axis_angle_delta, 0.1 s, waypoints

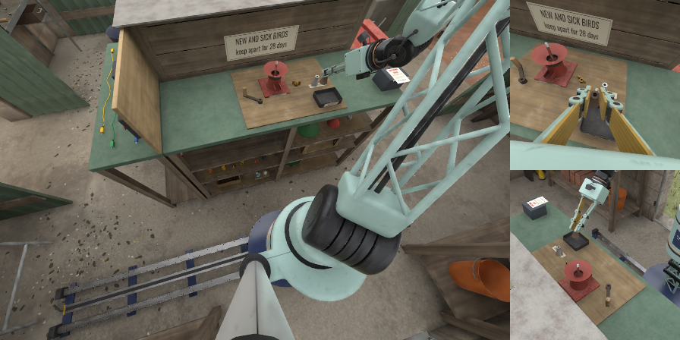R 679 -337 163, 70 11 -71, 14 -99 -1, 21. Camera 38 194 703, 40 -11 -91, -26 -97 0

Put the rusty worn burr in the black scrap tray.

position: -2.2 -3.1 -3.3; rotation: -0.35 0.53 -0.77 1.2; gripper: 0.0
